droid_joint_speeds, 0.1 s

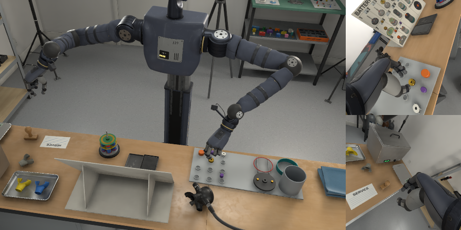R joints -8 71 21 115 44 -93 61, 439 -539 234, 0 0 -100, 64 -77 0, 11, tips 15 28 124, 15 65 125, 6 44 74, -10 40 66, -22 39 60. L joints 77 81 -112 123 46 -29 34, 416 292 64, 0 0 -100, -87 50 0, 31, tips 15 -24 124, 24 -70 126, 6 -70 125, -10 -40 66, -21 -40 59. Torso joints 830. Base. Camera 1375 335 1112, -73 -18 -66, -26 96 3

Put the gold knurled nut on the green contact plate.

[0.00, 0.00, 0.01, 0.01, 0.00, -0.01, 0.00, 0.88, 0.000, 0.000, 0.000, 0.000, 0.000, 0.000, 0.000, 0.000, 0.000, 0.000, 0.000, 0.000, 0.000, 0.000, 0.000, 0.00, 0.01, 0.00, 0.00, 0.00, 0.01, -0.01, 0.67, 0.000, 0.000, 0.000, 0.000, 0.000, 0.000, 0.000, 0.000, 0.000, 0.000, 0.000, 0.000, 0.000, 0.000, 0.000, 0.000, 0.000, 0.000, 0.00]
